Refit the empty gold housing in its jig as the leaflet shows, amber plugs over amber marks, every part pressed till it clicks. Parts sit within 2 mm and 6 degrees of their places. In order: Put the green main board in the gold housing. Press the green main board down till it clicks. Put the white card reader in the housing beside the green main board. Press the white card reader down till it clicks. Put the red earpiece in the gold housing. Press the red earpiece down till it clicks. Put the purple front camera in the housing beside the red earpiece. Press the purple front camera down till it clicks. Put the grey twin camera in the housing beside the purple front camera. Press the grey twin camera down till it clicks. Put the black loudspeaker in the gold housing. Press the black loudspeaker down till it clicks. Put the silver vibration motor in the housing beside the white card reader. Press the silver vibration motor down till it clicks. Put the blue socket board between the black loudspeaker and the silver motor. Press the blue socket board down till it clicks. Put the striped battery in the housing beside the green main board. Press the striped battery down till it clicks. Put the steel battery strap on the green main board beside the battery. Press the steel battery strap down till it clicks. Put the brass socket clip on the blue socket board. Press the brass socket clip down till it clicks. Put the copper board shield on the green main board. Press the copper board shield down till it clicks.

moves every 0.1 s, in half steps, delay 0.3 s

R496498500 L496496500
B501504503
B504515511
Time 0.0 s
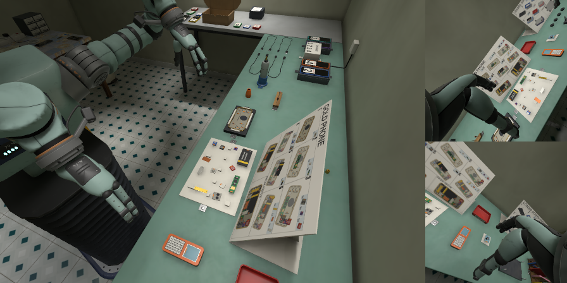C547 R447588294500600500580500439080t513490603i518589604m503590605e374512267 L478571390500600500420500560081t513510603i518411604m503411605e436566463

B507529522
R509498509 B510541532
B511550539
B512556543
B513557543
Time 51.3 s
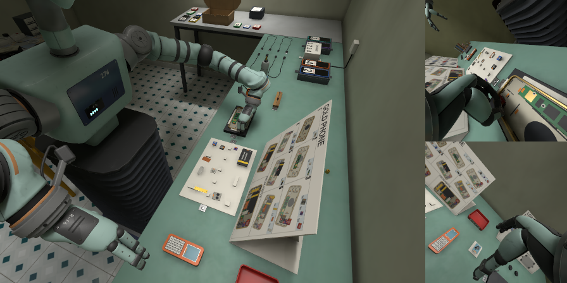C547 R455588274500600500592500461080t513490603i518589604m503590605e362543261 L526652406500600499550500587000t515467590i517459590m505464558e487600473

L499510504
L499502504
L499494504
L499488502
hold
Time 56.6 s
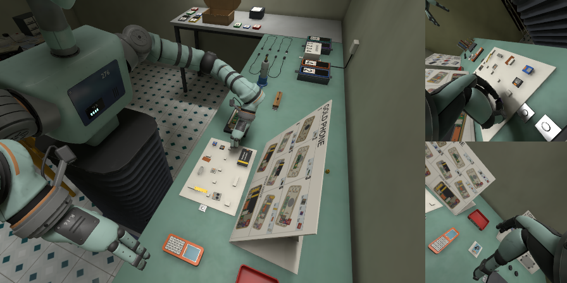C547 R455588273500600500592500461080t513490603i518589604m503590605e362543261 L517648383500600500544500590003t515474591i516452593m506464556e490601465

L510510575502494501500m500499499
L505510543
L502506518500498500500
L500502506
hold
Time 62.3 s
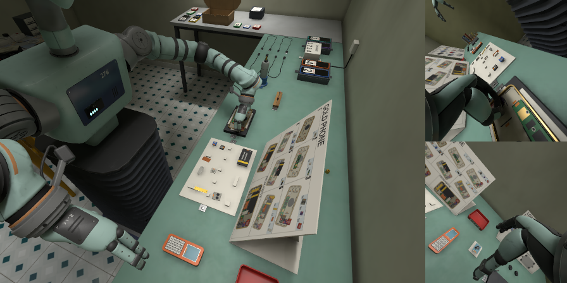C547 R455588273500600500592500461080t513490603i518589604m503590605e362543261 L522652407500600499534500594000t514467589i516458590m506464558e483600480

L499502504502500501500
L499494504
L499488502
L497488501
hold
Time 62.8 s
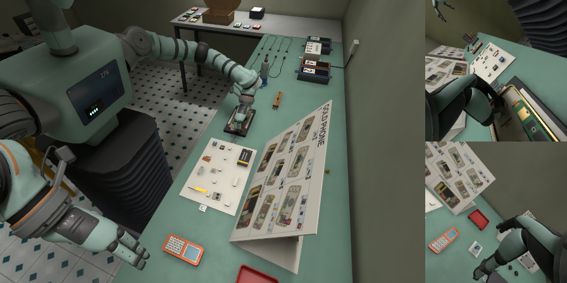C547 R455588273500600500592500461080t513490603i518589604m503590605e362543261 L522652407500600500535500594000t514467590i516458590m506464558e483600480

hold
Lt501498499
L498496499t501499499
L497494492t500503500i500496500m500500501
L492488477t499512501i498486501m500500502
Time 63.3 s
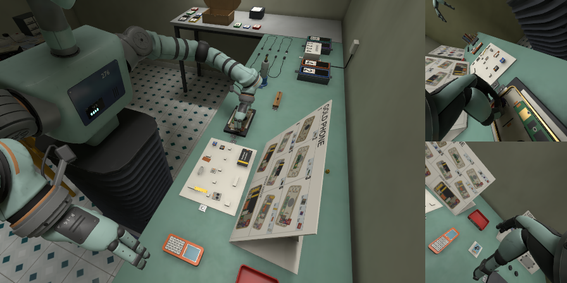C547 R455588274500600500592500461080t513490603i518589604m503590605e362543261 L522650407500600500535500594000t514467590i516458591m506464558e483599480

L479478443500498500500t499515501i498479501m500501503
L469470409t499514500m499500504
L463474391500498500500t500509500i499490500
L461484384500496500500i499497499
L460490382
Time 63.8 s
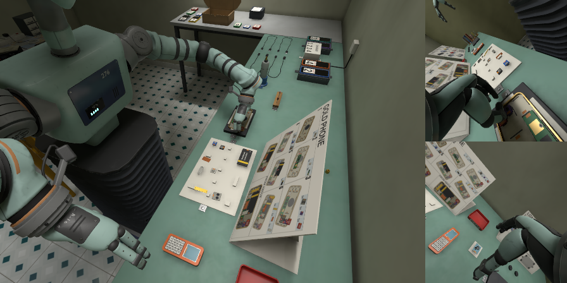C547 R455588274500600500592500461080t513490603i518589604m503590605e362543261 L519647398500600500534500594013t514478591i514442592m506464560e486599475

L458494381498498499500t500501500
L460496382
L459498383498496499500
L461498386
L464498394498498499500
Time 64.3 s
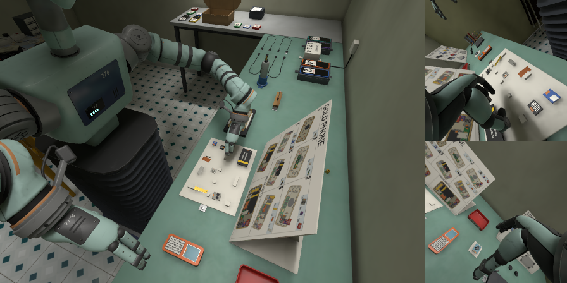C547 R455588273500600500592500461080t513490603i518589604m503590605e362543261 L509645365500600501532499595022t514485591i513437591m505464562e494603452

L468498410498498499500
L475500426498496499500
L480504445
L486504464
L492502482
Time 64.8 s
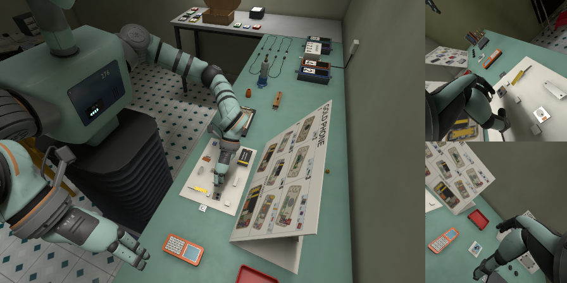C547 R455588273500600500592500461080t513490603i518589604m503590605e362543261 L499645336500600501529499596022t514485591i513437591m505464562e494604427

L497500492
hold
hold
hold
hold
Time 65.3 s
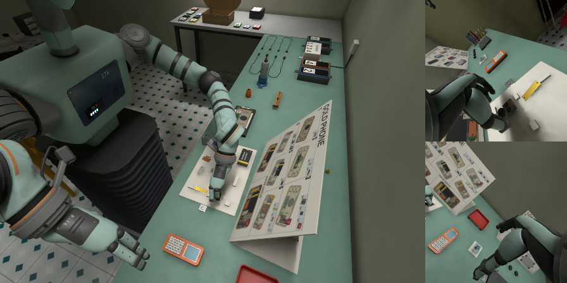C547 R455588273500600500592500461080t513490603i518589604m503590605e362543261 L496646328500600500529500596022t514485591i513437591m505464562e492604422

L499498504
L500498504
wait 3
L499508504
L499518504
L499524504
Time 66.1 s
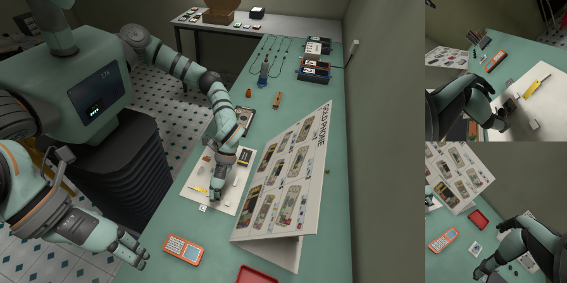C547 R455588273500600500592500461080t513490603i518589604m503590605e362543261 L497646329500600500529500596022t514485591i513437591m505464562e492604422

L499528502500498500500
L499524502
L497516501
L497510503
L499504504
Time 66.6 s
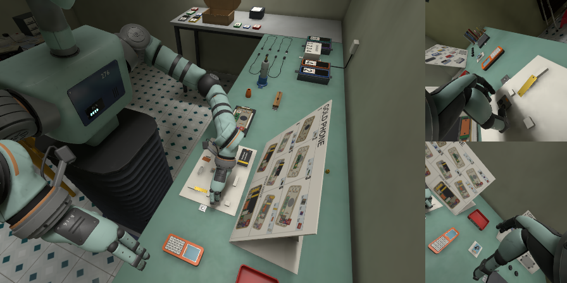C547 R455588273500600500592500461080t513490603i518589604m503590605e362543261 L497653329500600500528500596022t514485591i513437591m505464562e491608422

hold
L499498502
hold
hold
Lt500497500i500502501
Lt500495500i500505501
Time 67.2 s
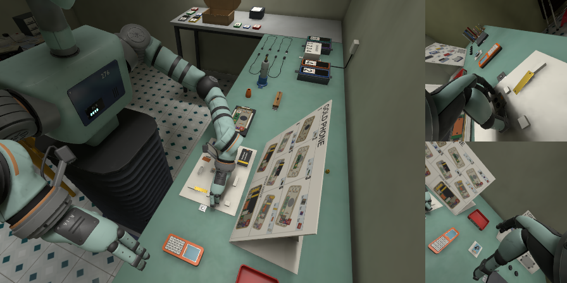C547 R455588273500600500592500461080t513490603i518589604m503590605e362543261 L497655329500600500528500596022t514485591i513437591m505464562e490609422

hold
Li501505500
Lt500498500i501506500
Li501506500
Lt501498500i501506500
Lt500500499i500502498
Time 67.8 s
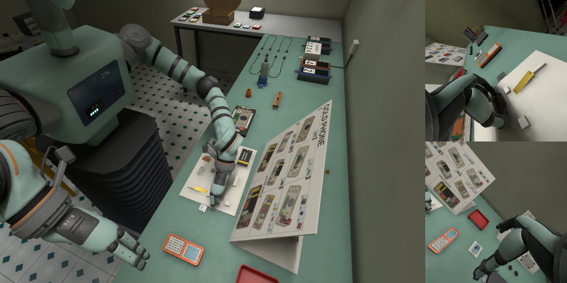C547 R455588273500600500592500461080t513490603i518589604m503590605e362543261 L497655329500600500528500596014t514480591i514443592m505464562e490609422

Lt500497498i500503497m500500498
Lm501500497
Lt501495499i501505499
L499492502i501506498m500500497
L499486502t500495498i501507498m500500497
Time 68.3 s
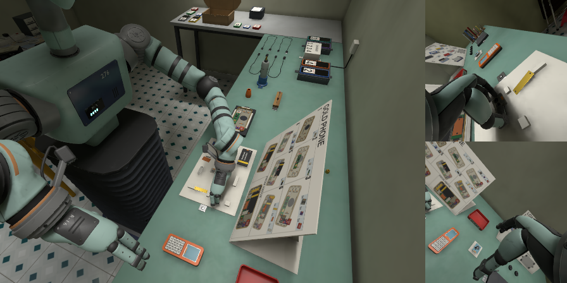C547 R455588273500600500592500461080t513490603i518589604m503590605e362543261 L497655329500600500528500596012t514479590i514445591m505464561e490609422

L499476502t500494497i501508497
L499466504500502500500m500500497
L499462513500508500500
L504464527500516500500
L514472563500532500500m500500498
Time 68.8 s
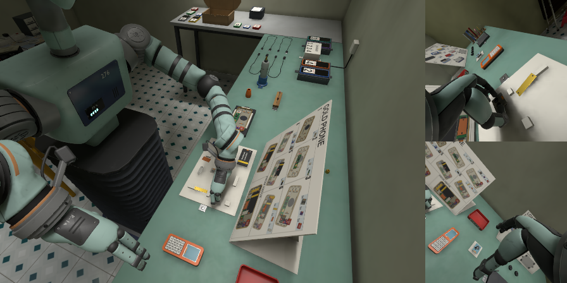C547 R455588273500600500592500461080t513490603i518589604m503590605e362543261 L497651329500600500528500596012t515479591i514445592m505464557e491607422

L523482597500550500500
L525490617500560500500
L528496627499564502500m500499499
L529498631501564503500
L531498630502566501500
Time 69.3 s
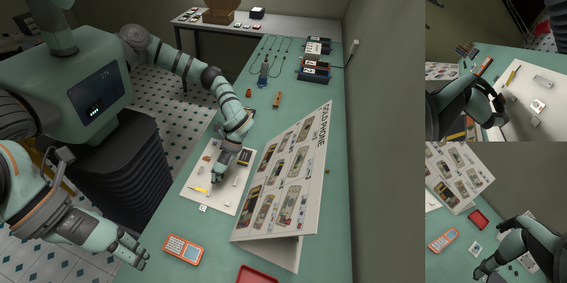C547 R455588273500600500592500461080t513490603i518589604m503590605e362543261 L501645348501600500560500580012t515479591i514445592m505464554e495603434

L529498629502566501500
L529498629502564501500
L529498625502566501500
L525500617502566501500
L523502601504564500500
